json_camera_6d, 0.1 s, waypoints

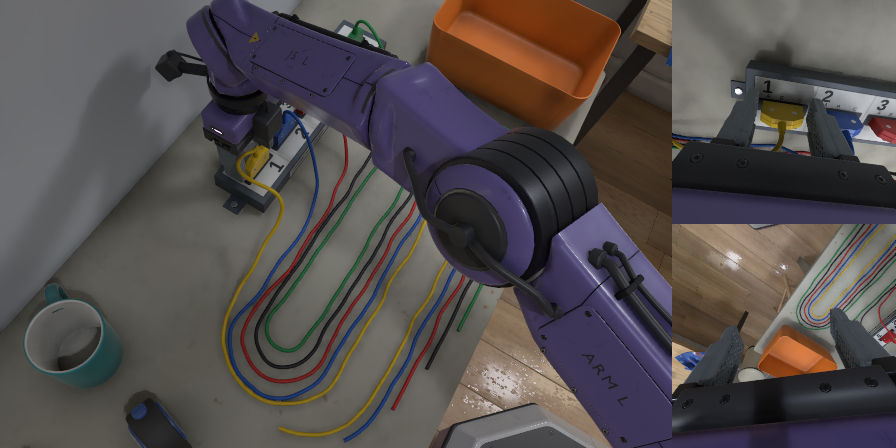R 385 -133 490, -10 43 89, -96 18 -20, 94. L -116 -93 760, -6 45 89, 51 -75 41, 53. Camera 701, 10 -43 -89
{"right": {"position": [0.385, -0.133, 0.490], "rotation": [0.248, 0.883, -0.399, -0.963, 0.180, -0.200], "gripper": 0.094}, "left": {"position": [-0.116, -0.093, 0.760], "rotation": [-0.855, -0.483, 0.188, 0.515, -0.750, 0.415], "gripper": 0.053}}

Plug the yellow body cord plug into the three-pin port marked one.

{"right": {"position": [0.384, -0.133, 0.491], "rotation": [0.248, 0.883, -0.399, -0.963, 0.180, -0.200], "gripper": 0.094}, "left": {"position": [-0.115, -0.101, 0.744], "rotation": [-0.854, -0.482, 0.197, 0.518, -0.749, 0.413], "gripper": 0.053}}
